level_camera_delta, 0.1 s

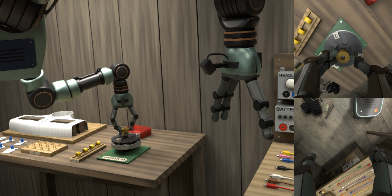R 172 202 671, 0 100 0, -39 0 92, 126, tips 0 -75 146, 12 74 147, -12 74 147. L -122 413 1408, 0 100 0, 99 0 16, 27, tips 0 24 146, 12 -20 147, -12 -21 147. Base. Camera 1323, -1 21 98, 100 7 0

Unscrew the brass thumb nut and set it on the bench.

R500500499500500500500 L500501500500515500505t500502500i500496500m500496500 B500500500
